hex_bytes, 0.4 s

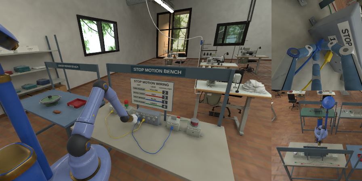R -16 700 978, 38 60 70, 90 -41 -14, 12, tips 0 -11 148, 18 10 146, -10 4 147. Base. Camera 1604, -2 37 93, 100 5 0

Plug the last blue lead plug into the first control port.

82A81E840800800800FFF8008157F2800800800813814811800800800
